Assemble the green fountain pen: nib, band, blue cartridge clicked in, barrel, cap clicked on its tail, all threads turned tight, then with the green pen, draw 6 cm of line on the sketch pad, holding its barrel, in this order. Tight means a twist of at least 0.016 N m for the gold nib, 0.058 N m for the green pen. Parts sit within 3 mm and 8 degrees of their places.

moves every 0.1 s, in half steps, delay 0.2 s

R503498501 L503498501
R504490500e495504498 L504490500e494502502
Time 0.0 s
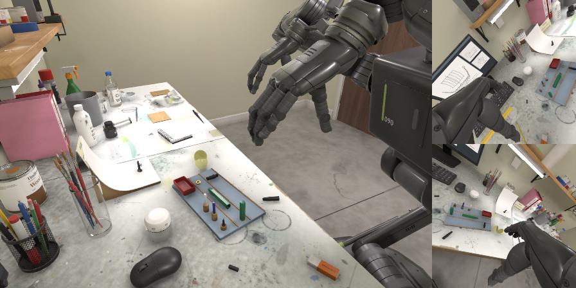C529 R540559439500600500401500489096t515488623i521606624m504606625r487607622l472604602e568530519 L529547347500600500599500511096t515512623i521394624m504394625r487393622l472396602e592534290

R504474500e486508492 L507474502e486504508
R506456500499500503500e484502487 L507454502499500503500e480502514
R504442500e485496482 L504440500e478494521
R504442500e490486485 L503440501e484484521
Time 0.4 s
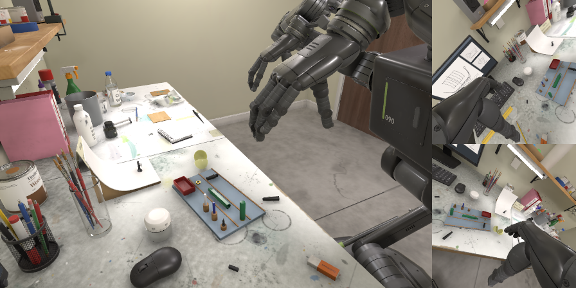C529 R540556439500600500401500489096t515488623i521606624m504606625r487607622l472604602e567531519 L530544347500600500599500511096t515512623i521394624m504394625r487393622l472396602e592534290

R503446501e494480485 L502444499e490476519
R500452500e497478486 L500452500e492476518
R498456501502500499500e494484485 L498456501e490482519
R497466499e494492485 L498470501501500497500e491490516
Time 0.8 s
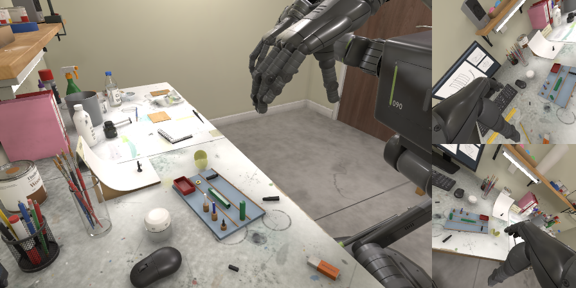C529 R541546440499600499401499489096t515488623i521606624m504606625r487607622l472604602e565529516 L530533347499600500599501511096t515512623i521394624m504394625r487393622l472396602e588531294

R497484499501500497500e493506488 L498486501e489504515
Re495512491 Le492510507
L500502500
hold
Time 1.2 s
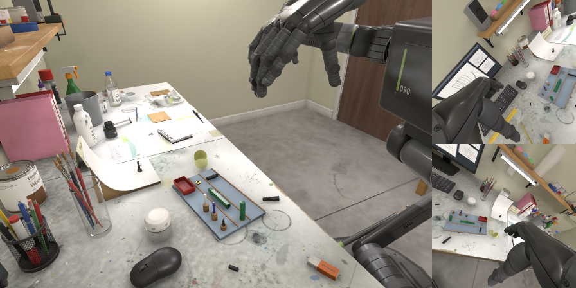C529 R540540439500600500401500489096t515488623i521606624m504606625r487607622l472604602e564526513 L529529347500600500599500511096t515512623i521394624m504394625r487393622l472396602e587529297

hold
hold
B500498502
R503498501 B501491509
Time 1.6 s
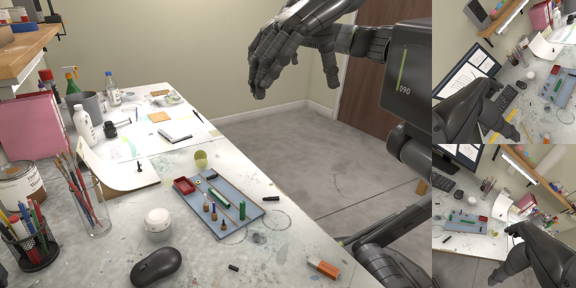C529 R540541439501600500401501489096t515488623i521606624m504606625r487607622l472604602e563528512 L529529347500600500599500511096t515512623i521394624m504394625r487393622l472396602e586530298

B502479521
B503467533
R500500513498500501500 B504457543
B505448551
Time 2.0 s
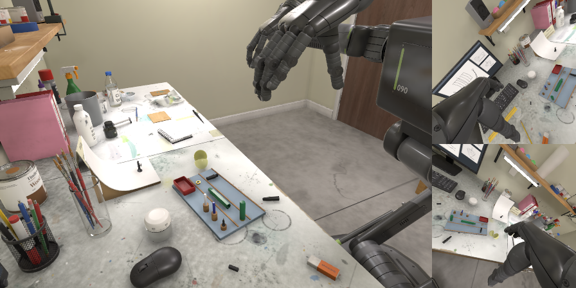C529 R538541439500600501401500485096t515488623i521606624m504606625r487607622l472604602e560528514 L531529346500600501599500515096t515512623i521394624m504394625r487393622l472396602e588530300

B506442558
B507437563
B507435566
B507436565
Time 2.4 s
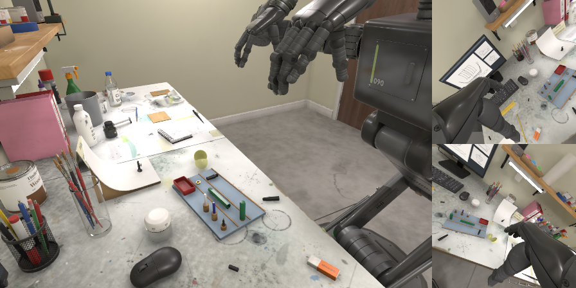C529 R530541446500600500405500470096t515488623i521606624m504606625r487607622l472604602e542528521 L537529353500600500595500530096t515512623i521394624m504394625r487393622l472396602e600530313

B507439562
B507444556
B505451549
B504459541
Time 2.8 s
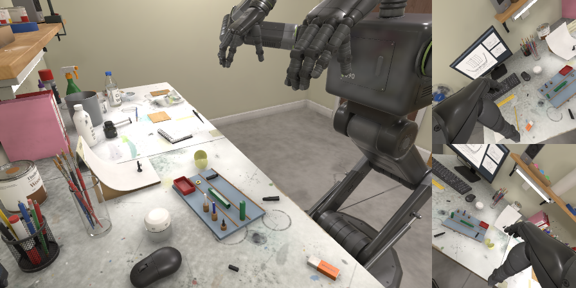C529 R518541450500600500412500453096t515488623i521606624m504606625r487607622l472604602e516528526 L543529360500600500588500547096t515512623i521394624m504394625r487393622l472396602e613530332

R505496496 B503470530
B502481519
hold
hold
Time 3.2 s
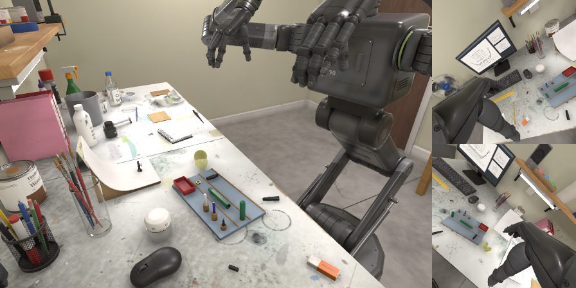C529 R511541451500600500417500443096t515488623i521606624m504606625r487607622l472604602e499528526 L545529364500600500582500557096t515512623i521394624m504394625r487393622l472396602e618530346

hold
hold
hold
hold
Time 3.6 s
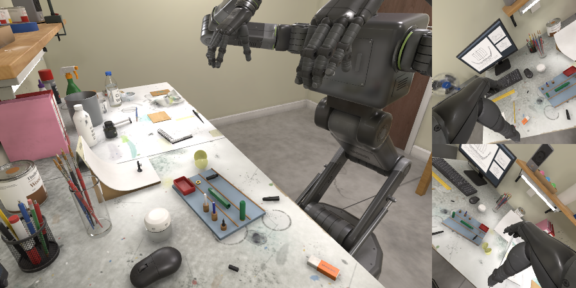C529 R512541450500600500418500443096t515488623i521606624m504606625r487607622l472604602e497528525 L546529363500600501582500557096t515512623i521394624m504394625r487393622l472396602e619530347

hold
hold
hold
hold
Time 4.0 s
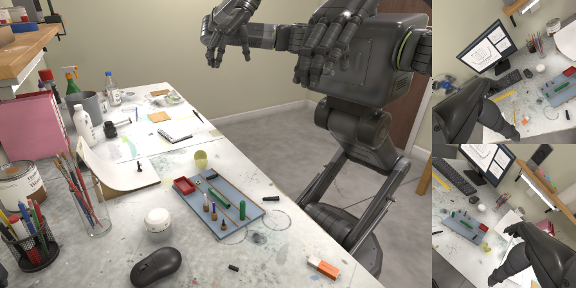C529 R511541450500600500418500443096t515488623i521606624m504606625r487607622l472604602e497528526 L545529364500600500582500557096t515512623i521394624m504394625r487393622l472396602e619530347

Ri499500500m500491500r500498500
Ri497500500m500470494r500475500l501490505
Ri495500500m501447474r501445484l504460505
Ri495500500m502449453r502440459l507438484
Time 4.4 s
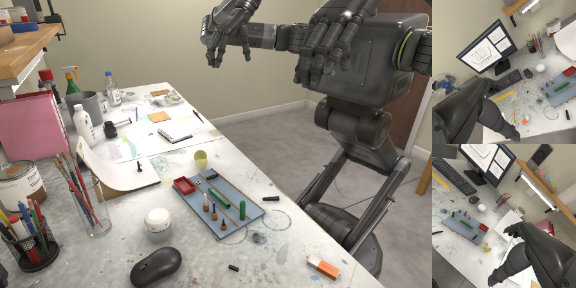C529 R511541450500600500418500443096t515488623i521606624m504601625r487605622l472604602e497528526 L546529364500600500582500557096t515512623i521394624m504394625r487393622l472396602e619530347

Rm502469457r502461446l506447457
Rl503474456
Rr501499483l500497472
Rm500500497r501500496l500501492
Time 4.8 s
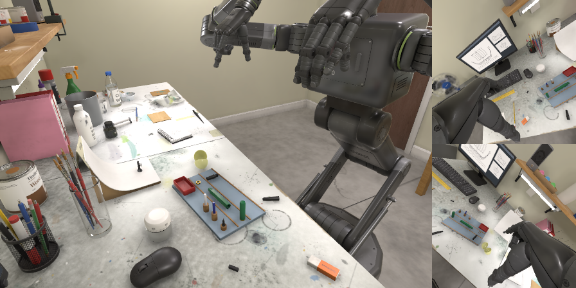C529 R511541450500600500418500443072t515488623i515605624m506544579r489540575l479538578e497528526 L546529364500600500582500557096t515512623i521394624m504394625r487393622l472396602e619530347

Rm500500499l501500498
Rr500500499l501500498
Li501500500r500505501
Lm501500500r500528499l501515506
Li502500500m502500500r501560478l505546502
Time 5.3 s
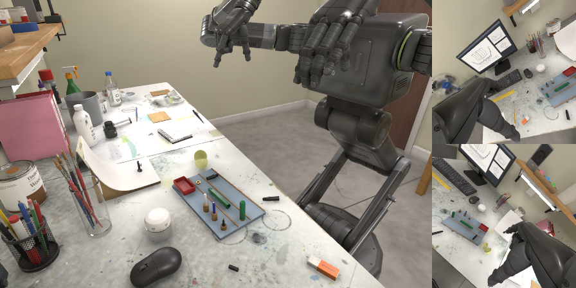C529 R511541450500600500418500443072t515488623i515605624m506544575r490540566l479538561e497528526 L546529364500600500582500557096t515512623i521394624m504394625r487393622l472396602e619530347

Lr502559452l507563478
Lr504535447l506548454
Ll503520458
Lr500500488l500500479
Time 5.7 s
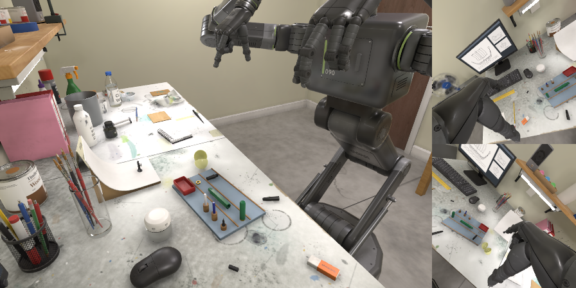C529 R511541450500600500418500443072t515488623i515605624m506544575r490540566l479539560e497528526 L546529364500600500582500557096t515512623i523395624m506394625r490458589l477453595e619530347

Lr500500497l500498494
Ll500499497
L501500502l501500498
L503504501501504497500
L503514503503512492500l501501499
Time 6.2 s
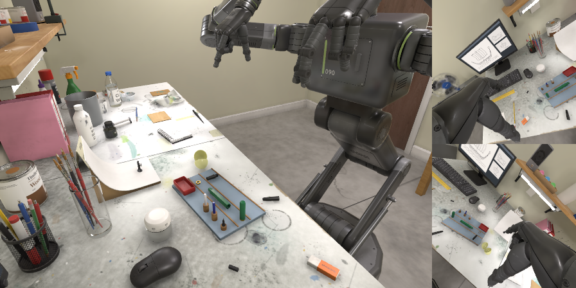C529 R511541450500600500418500443072t515488623i515605624m506544575r490540566l479539560e497528526 L546529364500600500582500557096t515512623i523394624m506394625r490460566l478460561e619530347

L505526502508520488500
L508538503511528485500l500500499
L510546505516538481500
L513554506520546480500
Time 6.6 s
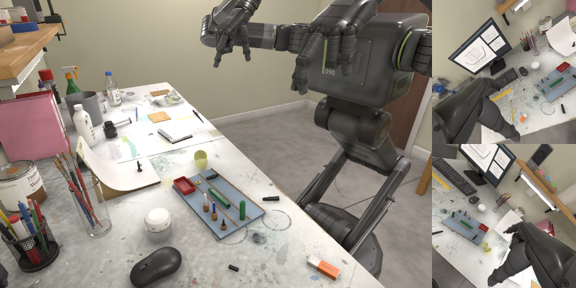C529 R511541450500600500418500443072t515488623i515605624m506544575r490540566l479539560e497528526 L546533364506600504587493550096t515512623i523394624m506394625r490460566l479461560e619531347

L515558505523552483500
L517562506529560487500
L520562507534564494500
L522562509539568500500e523548498
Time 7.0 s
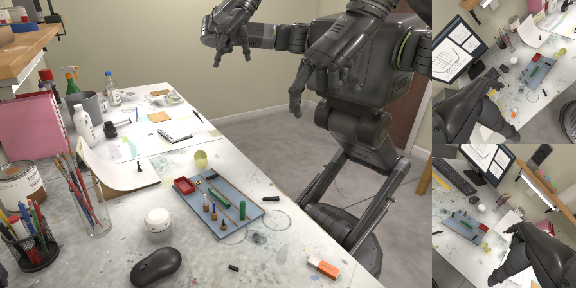C529 R511541450500600500418500443072t515488623i515605624m506544575r490540566l479539560e497528526 L549543365520597513596477519096t515512623i523394624m506394625r490460566l479461559e621538347

L522558507542566510500e530552499
L523552504546564519500e530550501
L520548501548560531500e531554503
L519544495549554539500e534552504
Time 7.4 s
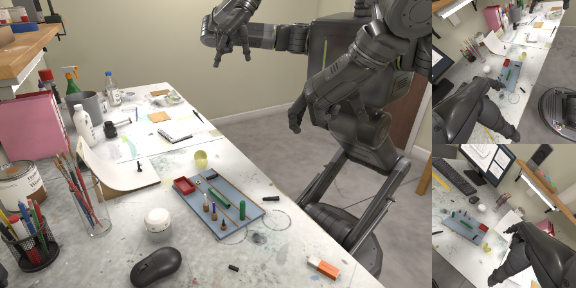C529 R511541450500600500418500443072t515488623i515605624m506544575r490540566l479539560e497528526 L553555367527592527594481471096t515512623i523394624m506394625r490460566l479461559e625547346

L515540490548544548500e534552506
L513532482547532557500e537548507
L512526476544520560500e540544509
L511524468539510564500e540540510
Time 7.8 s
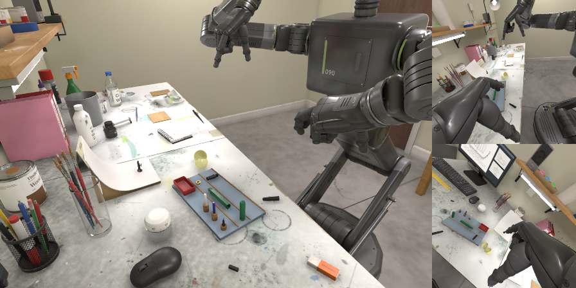C529 R511541450500600500418500443072t515488623i515605624m506544575r490540566l479539560e497528526 L556563366515586548578519441096t515512623i523394624m506394625r490460566l479461559e631557347

L509522462535500564500e538538511
L508520454530490561500e537534512
L507518450523484555500e534530511
L508516448517478551500e531524510
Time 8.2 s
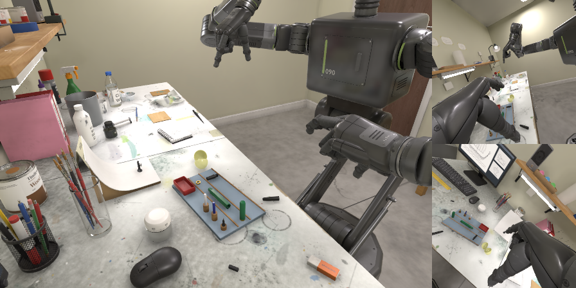C529 R511541450500600500418500443072t515488623i515605624m506544575r490540566l479539560e497528526 L556567360484572568558563448096t515512623i523394624m506394625r490460566l479461559e639565349

L509516450513476544500e529520508
L510514453510476539500e527516509
L510512458506478532500e520514507
L508510465505480524500e517510506
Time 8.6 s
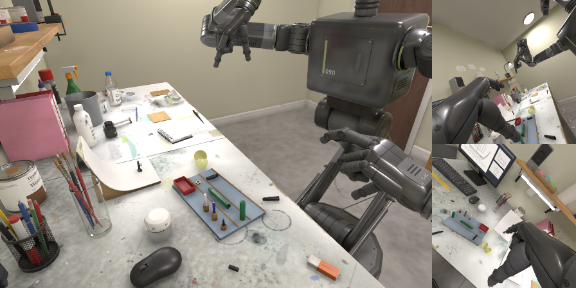C529 R511541450500600500418500443072t515488623i515605624m506544575r490540566l479539560e497528526 L557570350453553571540584463096t515512623i523394624m506394625r490460566l479461559e646570351

L507506474502484516500e512506504
L505502485502490510500e510504503
L502500495
hold
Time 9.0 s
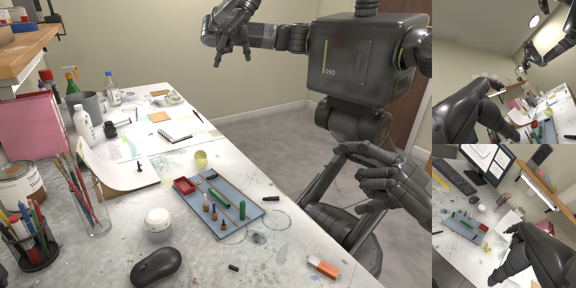C529 R511541450500600500418500443072t515488623i515605624m506544575r490540566l479539560e497528526 L558572343438543565531590470096t515512623i523394624m506394625r490460566l479461559e649572352

hold
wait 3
L501496504
L501494504
hold
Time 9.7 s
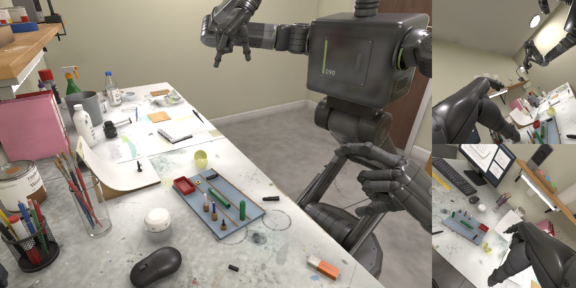C529 R511541450500600500418500443072t515488623i515605624m506544575r490540566l479539560e497528526 L558572343437542565530591470096t515512623i523394624m506394625r490460566l479461559e650573352

L501496504
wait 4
R501500502
R491512488499502498500
R474540460498506494500
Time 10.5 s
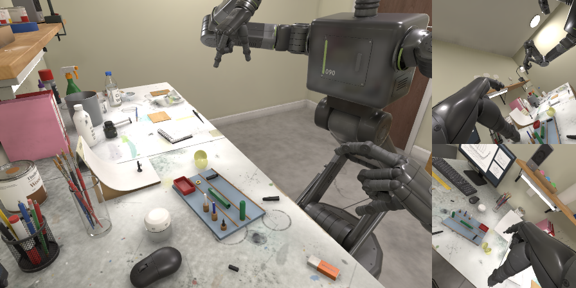C529 R511541450500600500418500443072t515488623i515605624m506544575r490540566l479539560e497528526 L558572343437542565530591470096t515512623i523394624m506394625r490460566l479461559e650573352

R453582426495512491500
R435628401495518491500e495562453
R428668395499520496500e498574445
R432692404501516502500e504582447
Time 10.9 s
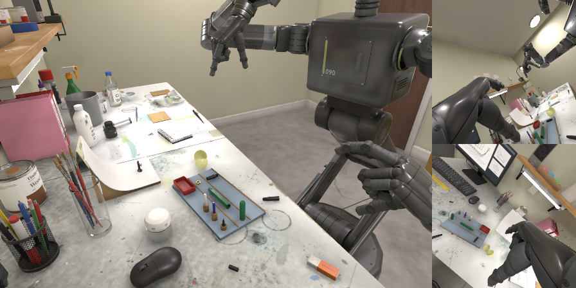C529 R507548443503600499416502446072t515488623i515605624m506544575r490540566l479539560e496532522 L558571343437542565530591470096t515512623i523394624m506394625r490460566l479461559e650573352

R446694426503510507500e508584454
R464670450502506510500e513574465
R481620471502502510500e510552477
R493560488
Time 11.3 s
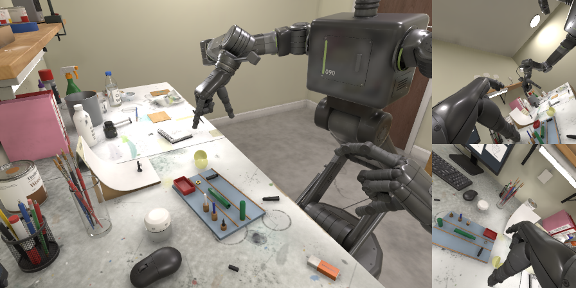C529 R495581424504600499411504455072t515488623i515605624m506544575r490540566l479539560e497547512 L558572343437542565530591470096t515512623i523394624m506394625r490460566l479461559e650573352

hold
hold
hold
hold
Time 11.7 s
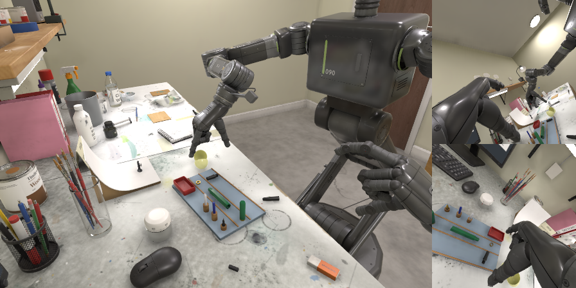C529 R492597420500600500410500456072t515488623i515605624m506544575r490540566l479539560e498554509 L558572343437542565530591470096t515512623i523394624m506394625r490460566l479461559e650573352

hold
R500498504
R500496506
hold
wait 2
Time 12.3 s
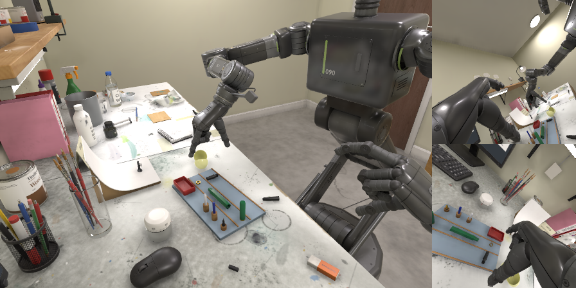C529 R492597420500600500410500456072t515488623i515605624m506544575r490540566l479539560e498554510 L558572343437542565530591470096t515512623i523394624m506394625r490460566l479461559e650573352

hold
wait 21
R501536502t500502501i500492502
R501572502t500507502i500487502
R501586504t500512501i500484501
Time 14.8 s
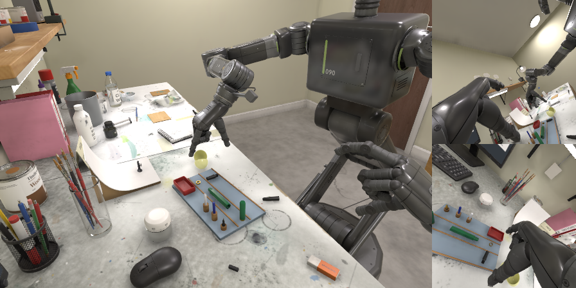C529 R492597420500600500410500456072t515488623i515605624m506544575r490540566l479539560e498553510 L558572343437542565530591470096t515512623i523394624m506394625r490460566l479461559e650573352

R499570503t500512501i500488500
R501546502t500510500i500489500
R501532502t500507500i500489500 L501496504
R501516504t500508500i500495500
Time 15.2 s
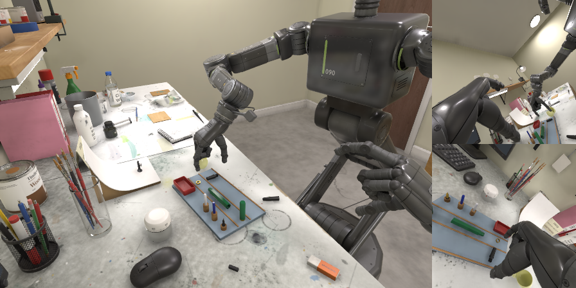C529 R492612420500600500410500456050t515500625i515587625m506544575r490540566l479539560e500560510 L558572343437542565530591470096t515512623i523394624m506394625r490460566l479461559e650573352

Rt500509500i500495500
Rt500509500i500498500
Rt500502500i500494500
Rt501518498i502478496m500500497r500500498l500501498
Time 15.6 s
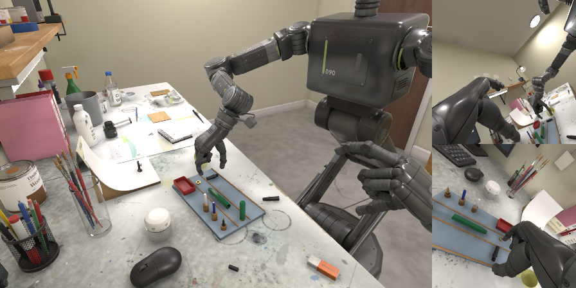C529 R492615421500600500410500456036t515510625i515579626m506544575r490540566l479539560e501563510 L558571343437542565530591470096t515512623i523394624m506394625r490460566l479461559e650573352

Rt500501500i500501500m500500499r499500500l500501500
Rt500502499i500502500r500500501
Rt500495500i499512501m500500502r500500501l500500501
Rt500498500m500500501
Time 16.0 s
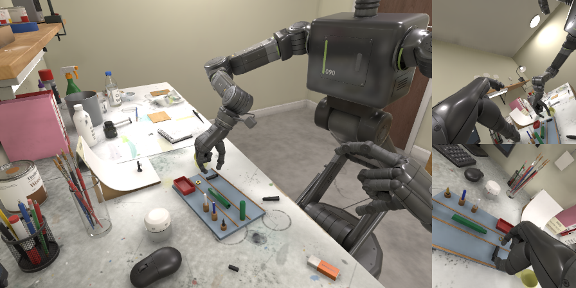C529 R492615421500600500410500456022t515520624i516569625m506544573r490540565l479539559e501563510 L558571343437542565530591470096t515512623i523394624m506394625r490460566l479461559e650573352

hold
hold
R501510504e499498498
R504520505
R502524506
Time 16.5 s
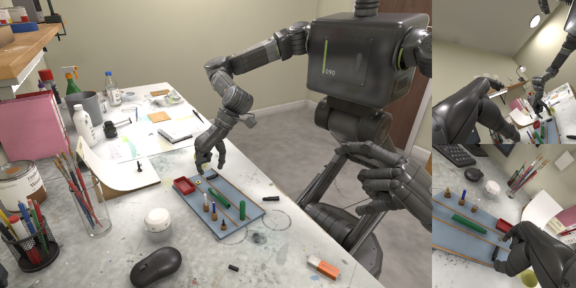C529 R492615421500600500410500456030t515516624i515577625m506544574r490540566l479539560e501563510 L558571343437542565530591470096t515512623i523394624m506394625r490460566l479461559e650573352

R501518504
R501514502
R501510502
R501506502
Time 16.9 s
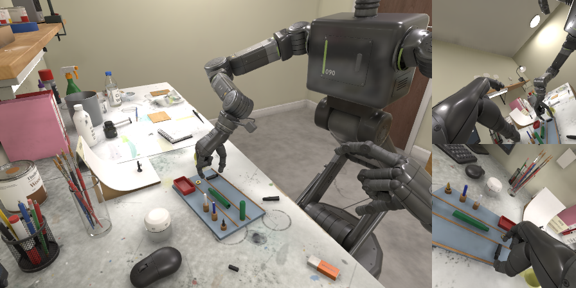C529 R492619421500600500410500456030t515516624i515577625m506543574r490540566l479539560e501564510 L558571343437542565530591470096t515512623i523394624m506394625r490460566l479461559e650573352

hold
hold
hold
Rt500506500i500496500
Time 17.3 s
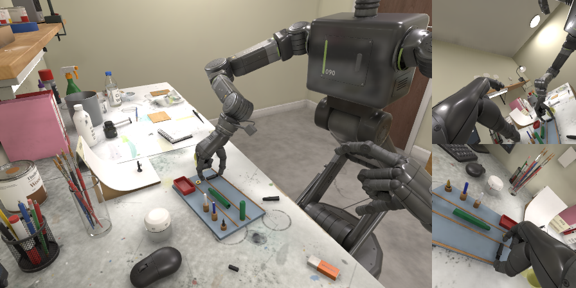C529 R492621421500600500410500456030t515516624i515577625m506544574r490540566l479539560e501565510 L558571343437542565530591470096t515512623i523394624m506394625r490460566l479461559e650573352

hold
Rt500506500i500496500
Rt500501500i500496500
Rt500499500
Rt500499500i500496501
